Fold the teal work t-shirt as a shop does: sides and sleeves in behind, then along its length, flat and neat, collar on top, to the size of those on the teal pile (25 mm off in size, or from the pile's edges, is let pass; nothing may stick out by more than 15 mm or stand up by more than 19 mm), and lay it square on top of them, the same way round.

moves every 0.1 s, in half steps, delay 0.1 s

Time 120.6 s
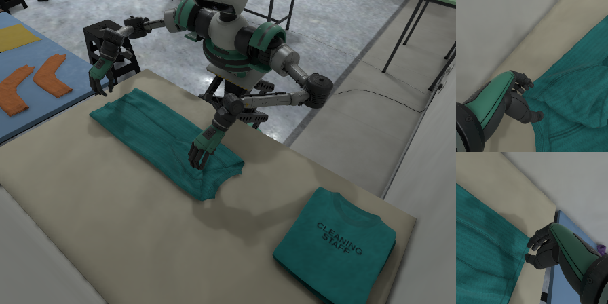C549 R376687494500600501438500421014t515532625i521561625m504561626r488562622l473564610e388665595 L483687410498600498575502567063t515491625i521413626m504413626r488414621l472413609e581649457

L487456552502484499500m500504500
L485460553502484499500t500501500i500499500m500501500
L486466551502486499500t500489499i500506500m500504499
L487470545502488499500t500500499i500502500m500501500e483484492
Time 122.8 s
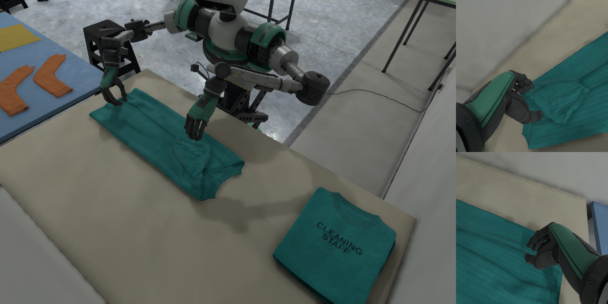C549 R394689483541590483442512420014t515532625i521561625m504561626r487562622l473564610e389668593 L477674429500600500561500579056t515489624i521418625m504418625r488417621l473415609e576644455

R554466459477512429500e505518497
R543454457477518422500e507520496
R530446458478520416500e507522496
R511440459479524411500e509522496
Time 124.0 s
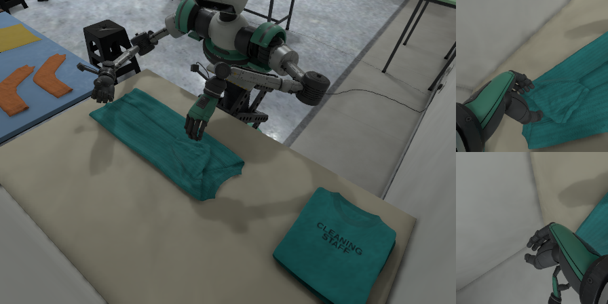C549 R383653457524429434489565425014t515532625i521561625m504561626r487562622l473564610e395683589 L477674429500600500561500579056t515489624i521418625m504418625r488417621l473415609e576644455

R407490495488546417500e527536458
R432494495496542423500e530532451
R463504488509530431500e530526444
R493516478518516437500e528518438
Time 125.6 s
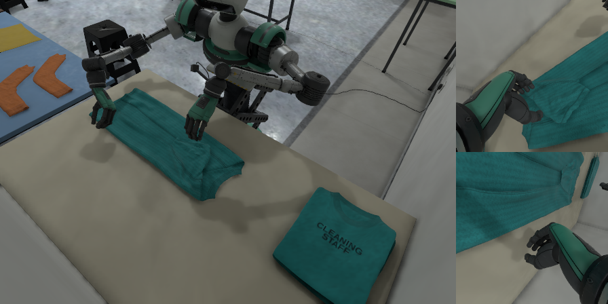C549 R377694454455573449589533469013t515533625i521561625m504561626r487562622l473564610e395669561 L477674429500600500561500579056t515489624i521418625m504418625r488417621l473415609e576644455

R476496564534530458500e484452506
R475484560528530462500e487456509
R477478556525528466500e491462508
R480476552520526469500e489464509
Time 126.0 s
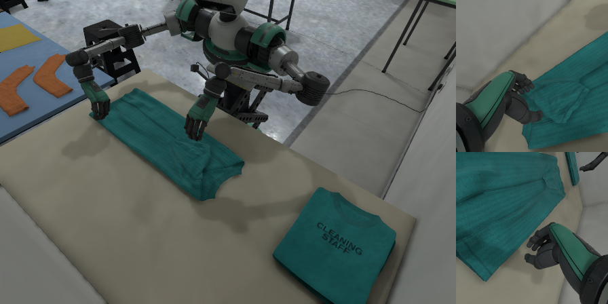C549 R373694469475594479588514455013t515533625i521561625m504561626r487562622l473564610e391658563 L477674429500600500561500579056t515489624i521418625m504418625r488417621l473415609e576644455

R483476543517522474500e492470510
R483474536514518478500e497476507
R488476529511516481500e496480505
R490482524507512486500e497484507
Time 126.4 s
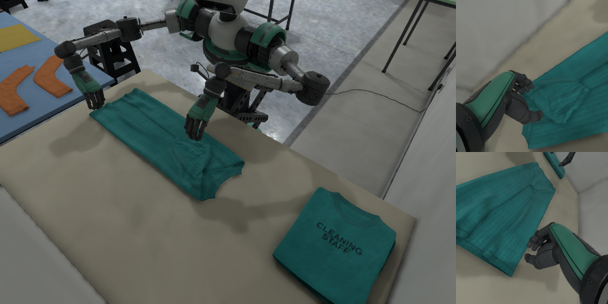C549 R369689479492600495581504442013t515533625i521561625m504561626r487562622l473564610e389652565 L477674429500600500561500579056t515489624i521418625m504418625r488417621l473415609e576644455

R492486517506508491500
R497490509504506495500
R499496503
hold
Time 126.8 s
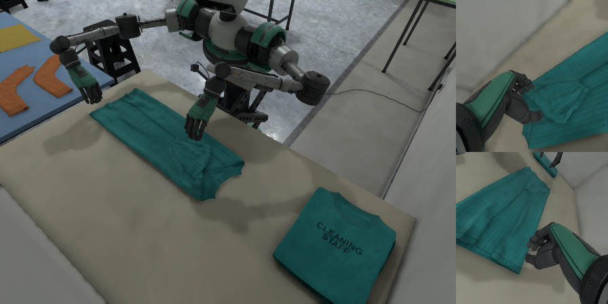C549 R368686483500600500577500436013t515533625i521561625m504561626r487562622l473564610e389650566 L477674429500600500561500579056t515489624i521418625m504418625r488417621l473415609e576644455

hold
Rt500496500i500504500m500504500r500503500l500503500 L495498511500504500500t500498500i500501500r500502500l500501500
R501500502t500491500i500509500m500509500r500509500l500508500 L490500521500510500500t500493500i500503500m500501500
R501502502t500486500i500514500m500512500l500513500 L486500529500514500500t500497500i500501500
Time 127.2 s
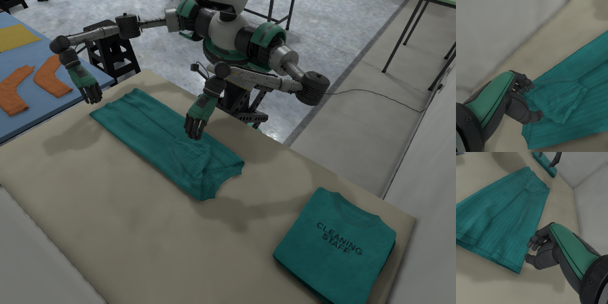C549 R368686483500600500577500436017t515531625i521563625m504563626r487563622l473565610e389650566 L477674430500600500563500578055t515488624i521418625m504418625r488418621l473416609e576644455

Rt500484500i500516500m500513500r500512500l500516500 L483500533500516500500t500501500
R500502500500498500500m500512500r500511500 L480500535500518500500t500503500
Rr500510500 L478502539500520500500
R500502500 L476502543500520500500
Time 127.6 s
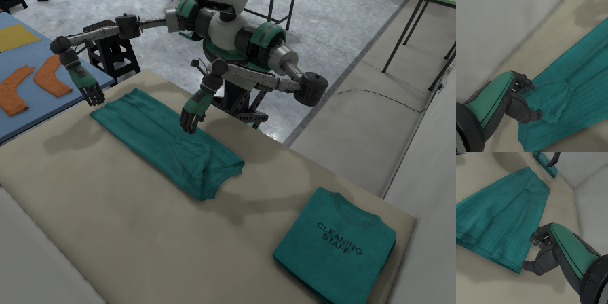C549 R368687483500600500577500437050t515515625i521580625m504578626r487577622l472582610e389650566 L473674437500600500572500570053t515487624i521419625m504419625r488419621l473416609e574644454

L473502547500522500500
R501502502 L470502549500524500500
R501504502 L468504550500524500500
R500504500 L466506554501526502500
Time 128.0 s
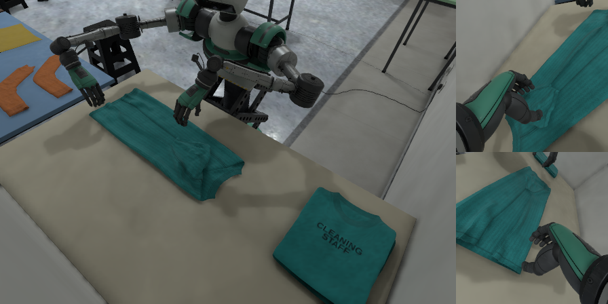C549 R368687483500600500577500437052t515513625i521580625m504581626r487581622l472583610e389650566 L466675447501600499583500556053t515487624i521419625m504419625r488419621l473416609e570645452

R500504500500498500500 L466506557503528501500e468494492
R500504500 L462506559502528499500
R501504502 L458506559500528500500
R501504502 L457508562500530500500
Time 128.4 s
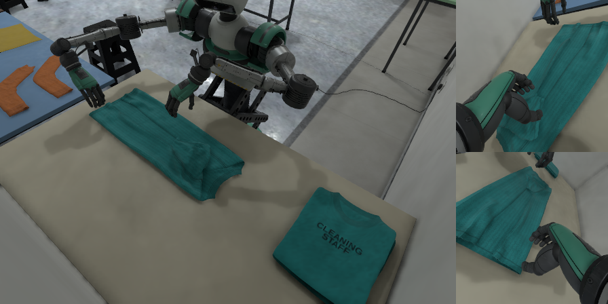C549 R368688483500600500578500437052t515513625i521580625m504581626r487581622l472583610e389650566 L458676460501600500592499538053t515487624i521419625m504419625r488419621l473416609e563644450

R500506500 L456508563501530502500
R500506500 L453508563501530502500
R500506500500498500500 L450510562500532500500
R500506500 L445510566500532500500e434502498
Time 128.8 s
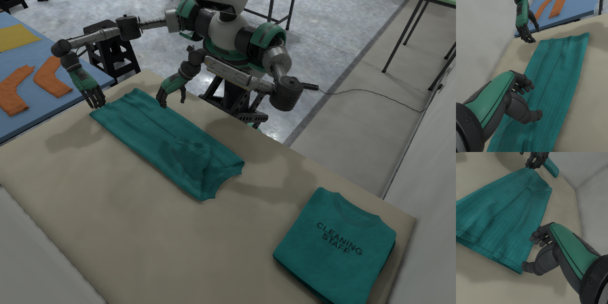C549 R368690483500600500578500437052t515513625i521580625m504581626r487581622l472583610e389651566 L448678473501600500599499516053t515487624i521419625m504419625r488419621l473416609e552646448

R500506500 L443512569501532502500e432502502
R501506502 L441512571501534502500e427506506
R501506502 L440516572501534502500e423510511
R500506500500498500500 L437516571499534503500
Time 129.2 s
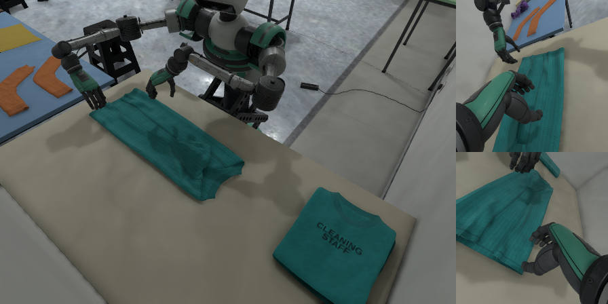C549 R368691483500600500578500438052t515513625i521580625m504581626r487581622l472583610e389652566 L435681488501600500600499490053t515487624i521419625m504419625r488419621l473416609e536647449

R500506500 L437516568498532501500
R500508500 L441518566500530500500
R500506500 L444518564501528502500
R500506500 L449520556501526502500
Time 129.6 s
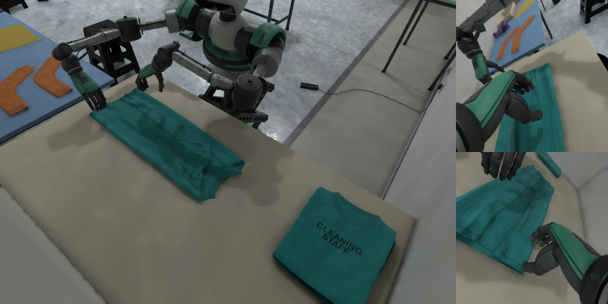C549 R368693483500600500579500439052t515513625i521580625m504581626r487581622l472583610e389652565 L421685503501600500594499467053t515487624i521419625m504419625r488419621l473416609e519649453

R501508502 L453518548501524502500e445506530
R501508502 L457518543501520502500
R501506502 L463516539499516503500
R500506500 L469518533500512500500
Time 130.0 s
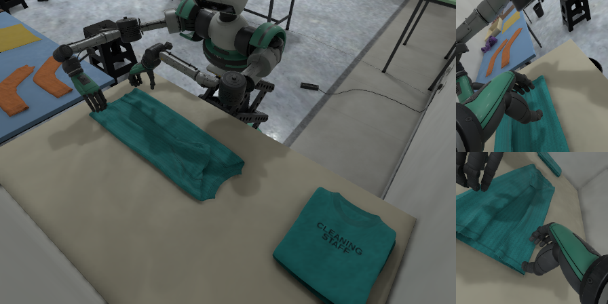C549 R368695483500600500579500439052t515513625i521580625m504581626r487581622l472583610e389653565 L411689513501600500587499451053t515487624i521419625m504419625r488419621l473416609e506651460

R500506500 L473518528500512500500
R500508500 L475518524501510502500
R500508500 L478516522501508502500
R500506500 L482516519500508500500
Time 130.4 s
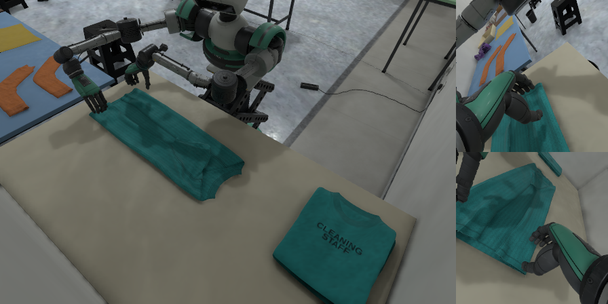C549 R368697483500600500579500439052t515513625i521580625m504581626r487581622l472583610e389654565 L405694519501600500583500444053t515487624i521419625m504419625r488419621l473416609e499654466

R500504500 L484514516498506501500
R501504502 L487514513498506501500
R503506501 L489512512
L491512508501504502500e491496508
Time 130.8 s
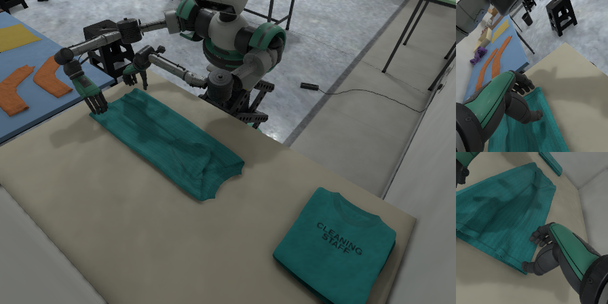C549 R368698483500600500579500439052t515513625i521580625m504581626r487581622l472583610e389655565 L402697522501600499580499440053t515487624i521419625m504419625r488419621l473416609e495656470

R500504500 L493510507e494492506
Le495494503
L498500501500500500500
hold
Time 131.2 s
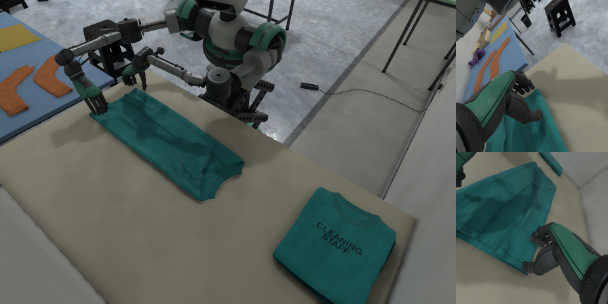C549 R368699483500600500579500439052t515513625i521580625m504581626r487581622l472583610e390655565 L400699523500600500579500439053t515487624i521419625m504419625r488419621l473416609e494655471

hold
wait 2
R502500499t500497500i500503500m500502500r500502500l500503500 L502502499t500502500i500498500m500498500r500498500l500498500
R502504496497498499500 L501506497501500502500
R502508496 L500508493t500502500
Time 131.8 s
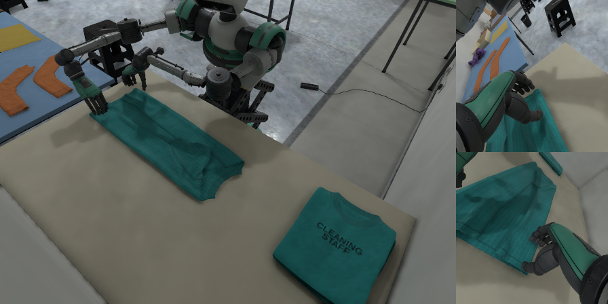C549 R368699483500600500579500439053t515513625i521581625m504581626r487582622l472584610e389655565 L400699523500600500579500439054t515487624i521419625m504419625r488418621l473416609e493655471

R502510496499500498500 L500510493501500502500r500499500
R504508495 L500510493501500502500
R505508497499500498500 L499510496501500502500
R503508498 L499508496501500502500
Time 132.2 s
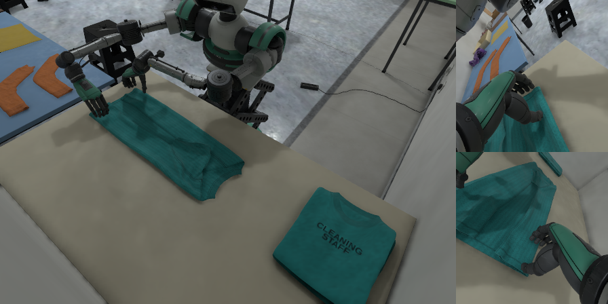C549 R368701482501600499579499439057t515511625i521583625m504583626r487583622l472586610e390656565 L400701522499600501579501439057t515489624i521417625m504417625r488417621l473414609e495657470

R502508496499500498500 L499508496503500501500
R502510496 L501508497
R502510499 L501510497501500502500
R501508502 L502510499
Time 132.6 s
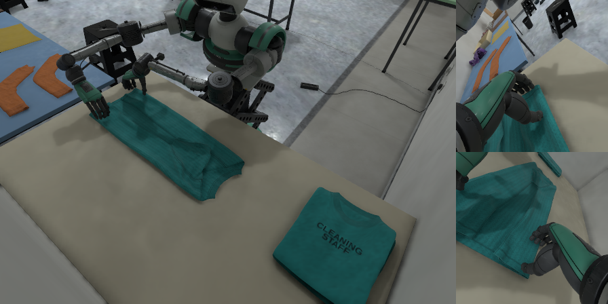C549 R369703481502600498579497439057t515511625i521583625m504583626r487583622l472586610e390657564 L400703521498600502579503439057t515489624i521417625m504417625r488417621l473414609e495658470

R500508500 L500508500
R500508500 L500508500
R500508500 L500508500
R500508500 L500508500
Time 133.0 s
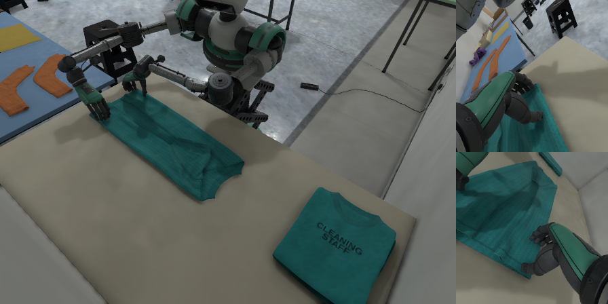C549 R369705481502600498579497439057t515511625i521583625m504583626r487583622l472586610e390658564 L400705521497600502579503439057t515489624i521417625m504417625r488417621l473414609e496660470

R501508502 L501508502
R501506502 L501508502
R500506500 L500506500
R500508500 L500506500
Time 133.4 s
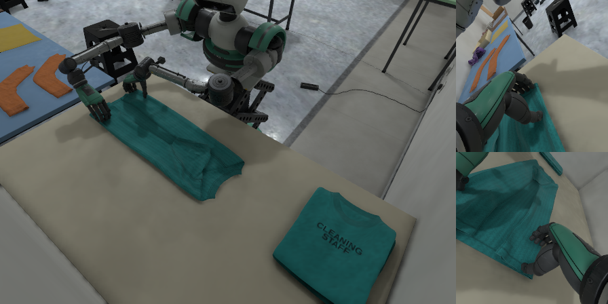C549 R369707481502600498579497439057t515511625i521583625m504583626r487583622l472586610e391659564 L400707521497600502579503439057t515489624i521417625m504417625r488417621l473414609e496661470

R500508500 L501508502
R500500500 L500498500
Rt501500499m500501499
hold
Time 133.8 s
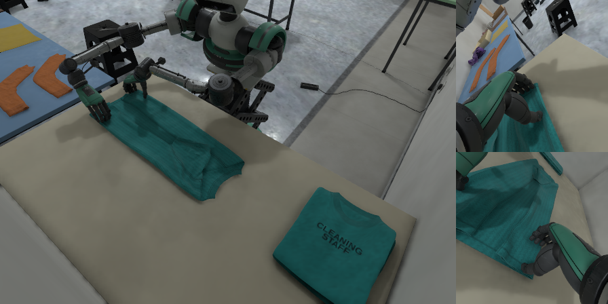C549 R369707481502600498579498439058t515510625i521583625m504582626r487583622l472586610e391659564 L400707521497600502579503439057t514489624i521417625m504417625r488417621l473414609e496661470

hold
hold
hold
Rt500501501 L500502500t501500500
R501502502 L500504500
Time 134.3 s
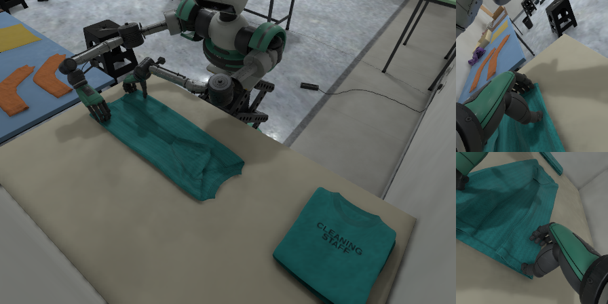C549 R369707481502600498579497439058t515510624i521583625m504583625r487583622l472586610e391659564 L400707521497600502579503439057t515489624i521417625m504417625r488417621l473414609e496661470

R501504502 L500504500
R500506500 L501504502
Rt501501500 L500506500
R500506500m500500501 L500506500
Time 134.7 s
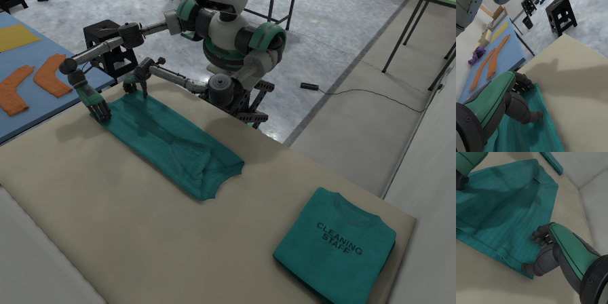C549 R369707481502600498579498439058t514510624i521583625m504583625r487583622l472586610e391659564 L400707521497600502579503439057t515489624i521417625m504417625r488417621l473414609e496661470

R500508500 L500506500
L500508500
Rt502502500
hold
Lt501500501
Ri499500500 Li501499500
hold
R498508501 Lm500500501
R500508500t501502500r500498500l500498500 Lr500502500l500502500
Rt501507500i500496500m500498500r500494500l500494500 L502506499t501492499i499505500m500502500r500506500l500506500
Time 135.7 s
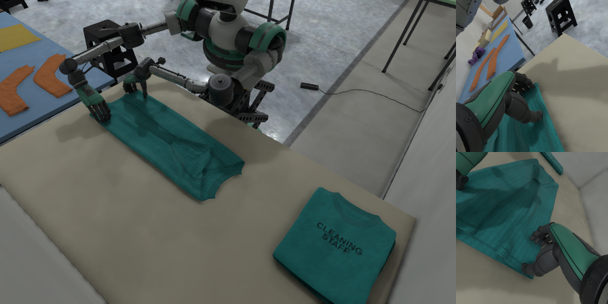C549 R369707481501600498579498439058t515510624i520583625m504583626r487583622l472586610e391659564 L400707521497600502579503439057t515489625i521417625m504417625r488417621l473414609e495661470

R502508499t501515499i500492500m500496499 Lt501482498i499510499m500505499
R503508498t502526497i500487499m500493499l500496499 L502508496t502471494i499516498m500509498l500504500
Rt502530493i500484497m500490498r500496500l500496499 L502506496t502470492i500517497m500511498r500505500l500505500
R502508499t502522495i500487498m500491499r500494500l500494500 L502506496t502483495i500512498m500509499r500508500l500508500
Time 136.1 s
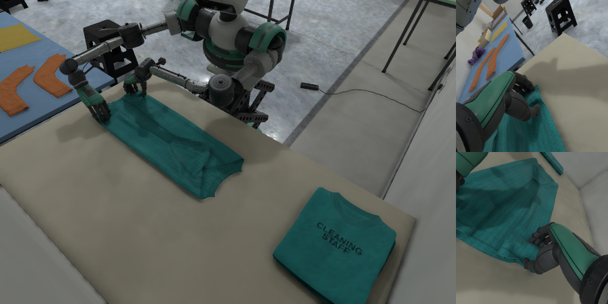C549 R370707481501600498579498439041t515522624i520576625m504579625r487578622l472580610e391659564 L400708520497600502579503439036t515475623i521426625m504422625r488422621l472420609e496661470

R502506496t501509498m500493500r500494500l500494500 Lt501496499i500505499m500506500
Rt500495502i500500501m500499501r500498500l500498500 L503504498t500507503i500499501m500501501r500503500l500502500
R502506499500500500500t499485504i500505501m500502501r500501500l500501500 Lt499515505i500494502m500498502r500498500l500498500
R502506499t498481504i501508501m500504501r500503500l500503500 L502506496t499518504i500492502m500497501r500496500l500496500
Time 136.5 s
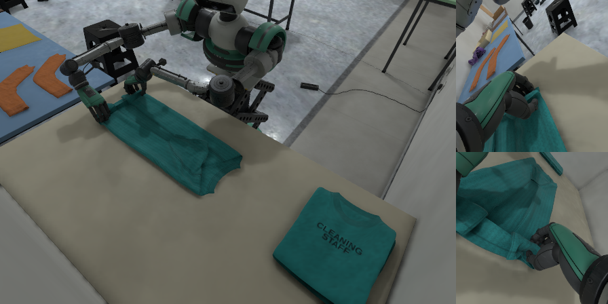C549 R370708481502600498579497439015t517538621i520566624m504570624r488572622l472574609e391659563 L401708520497600502579504439017t516463621i521434624m504429624r488429621l472427609e497662469

R502506496t498484503i501506501m500502501r500501500l500501500 L502506496t499514503i500494502m500499501r500499500l500499500
Rt499487502i501505501m500501501 L504508495t499511502i501495501
R501508497t499495502i500500501m500498501r500497500l500497500 Lt499504501i501498500m500499500r500503500l500503500
R501510497t500504500m500501500r500495500l500495500 L504510495t500497500i500502500m500501500r500506500l500506500
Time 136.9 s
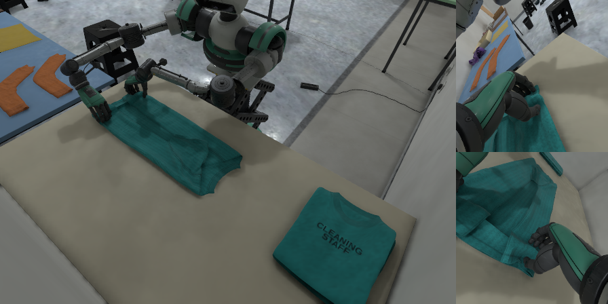C549 R371707480502600498579497439034t515523624i521572625m504572625r488573622l472575609e391660563 L402708520497600502579504439033t515476624i521428625m504427625r488428621l472425609e497662469

R501510497t501514497i500495499m500498499 Lt501490498i500506499m500503499r500505500
R501510497t502525493i499489497m500495498r500497500l500496500 L504508495t502480495i499511498m500506499
R502508496t503529490i499485496m500492498r500498500 Lt503472490i499516496m500508498
R503506498i499487497r500498500l500498500 L502506496t502477491i499514496m500508498r500502500l500502500
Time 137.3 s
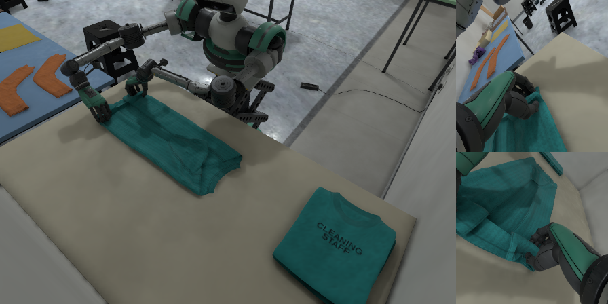C549 R372708480502600498579497439019t516535621i521567624m504569624r488568622l472570609e391660563 L402708519497600502579504439021t516467622i521433625m504429624r488433621l472431609e498662468

R503506498t502514494i500489497m500494499r500497500l500497500 L502506496t502485494i500511497m500507499r500504500l500504500
Rt501512495r500497500l500497500 L504506495t501490497
R501508497t502514494i500488497m500494499r500497500l500496500 L504508495t501490496i500512497m500504500r500504500l500504500
R501508497r500497500 Lt501490496m500504499r500504500l500503500
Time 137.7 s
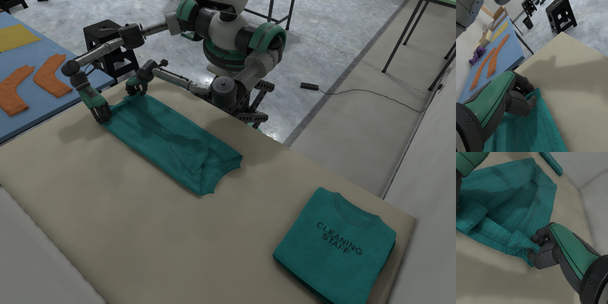C549 R372708479502600498579497439005t516544619i521563624m504565623r488565622l472567609e391660563 L403708518497600503579504439002t517454619i521437624m504436623r488436622l472434609e499662468

R503508498t502515494i500487497m501494499r500497500l500497500 L503508498t501490496i500514496m500505499l500503500
Rt502516493i500487496m501494499 L504508495r500503500
R501510497i500486496m501493499r500498500 L504510495t501486494i500515495m500506499l500502500
R501510497t502517492m500493498r500497500l500498500 L504510495t501484492i499516494r500502500
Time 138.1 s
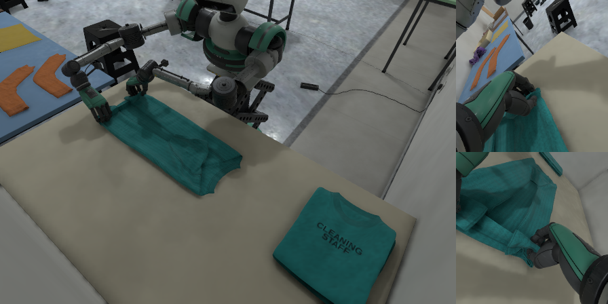C549 R373708479502600498579497439004t517544620i521563624m504564624r488562622l472563609e391660563 L403708518497600503579504439001t517454619i521437625m504438624r488439622l472438609e499662467

R502508499t502518492 Li499517494m501506498r500502500l500502500
Ri499485495m500493498 Lt501484492r500502500
Rt502519491r500498499l501499500
Rm500492498 L502508496m500507498
Rl500499500 Li499518494
Rr500498500 Lt501483492r500502499
Ri499484495l500499500 Ll500501500
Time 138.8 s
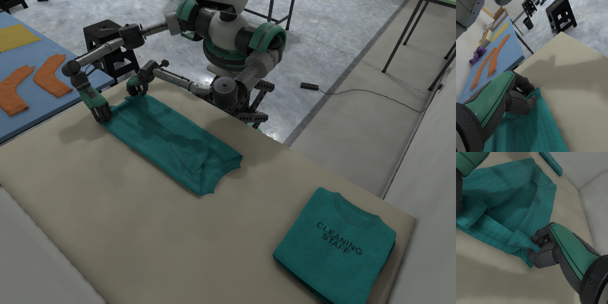C549 R373707479502600498579497439003t517544620i521562625m504562625r488560622l472561609e391660563 L404708518497600503579504439001t517454620i521437625m504439625r488441622l472440609e500662467

R499508498t502520491 Li499519493m500507497
Lt501482491m500508497r500502500l500502500
Rm501492497r500498500l500499500
Rt502521490i500483494
Rm501491497l500499500
Rr500498499
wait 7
R500508500
R500504500 L502506499
R501500497 L502500499498500497500
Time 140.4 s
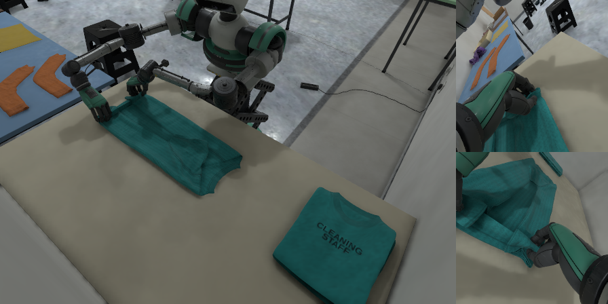C549 R373707478502600498579497439003t517544621i520563625m504562625r487558622l472559609e391660563 L404708518497600503579504439000t517454620i521437625m504439625r487443622l472442609e500662467

R502494496i500482493r500498500 L502494496
R504488495l500499500 L502488496498500497500
R505480497501502502500 L505482497r500501500
R507476496t502522489 L507478496499500498500t501481491
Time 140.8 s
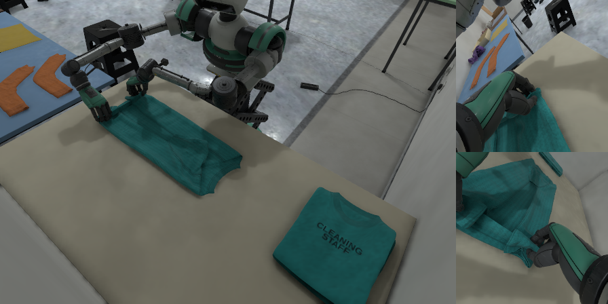C549 R373706478502600498579497439003t517544621i521563625m505562625r487558622l472559609e391659563 L404706517498600502579502439000t517454620i521437625m504439625r487443622l472442609e499661467

R508476494501500502500 L508476494499500498500
R509474492 L508474494i499520493m501508497
R511472491501500502500 L510472493t501481490r500501500l501501500
R512472489 L512472492
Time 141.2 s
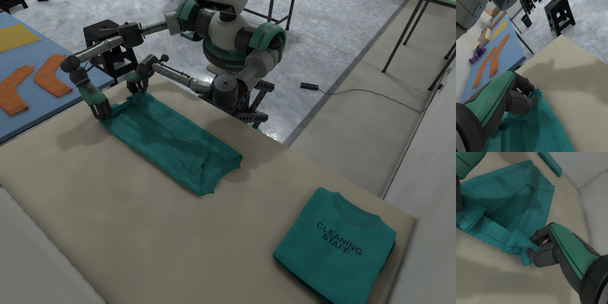C549 R375701477501600499579499439003t517544621i522563625m505562625r487558622l472558609e391657562 L406701516499600501579501439000t517453621i522437626m504439625r487444622l472442609e500658465

R515472490503500501500m500490496 L514474488t501480489i498520492m500509496r500502500
R517472489 L514472488l500501500
R516472487501500502500 L516472487
R516474487 L517474489
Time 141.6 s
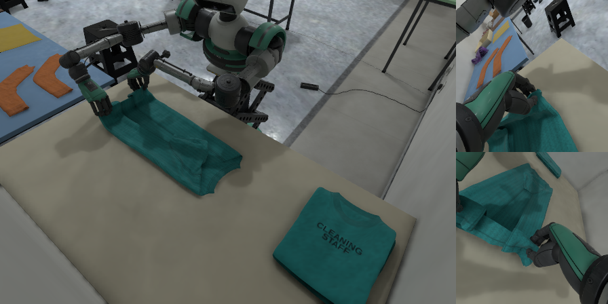C549 R377695475500600500579500439003t517544621i522563625m504562625r487558622l472558609e391655561 L408696514499600501579501439000t518454621i522438626m504440625r487445622l473443609e502656463

R517476489 L517476489t501479489i498521492
R517476489501500502500 L516476487e514484488
R516478487 L517480489
R514482488 L515482490
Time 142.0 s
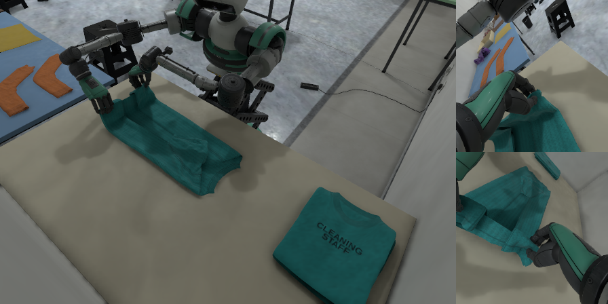C549 R381689472499600501579501439003t517544621i522563625m504562625r487557622l472558609e392653559 L412690511499600501579501439000t517454621i521438626m503440625r487445622l473444609e506654461

R513486491 L513484491
R510488493 L509488492
R505492497 L505492497
hold
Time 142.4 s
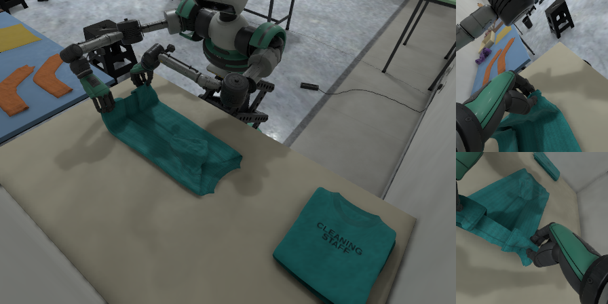C549 R384686470499600501579502439003t517544621i522563625m504562625r487557622l472558609e393651557 L415687509499600501579501439000t517454621i520438626m503440625r487445622l473444609e508652459

hold
L500500500
hold
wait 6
R507492496501500502500 L505492497
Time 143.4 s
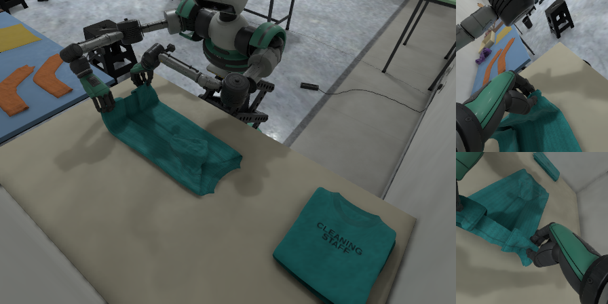C549 R384686470499600501579502439003t517544621i522563625m504562625r487557622l472558609e393651557 L415686509500600501579501439000t517454621i520438626m503440625r487445622l473444609e508652459

R513484491 L512484492
R517476486 L517476489499500503500
R519472485501502502500e505480489 L519474485
R522470483 L521470481501498502500
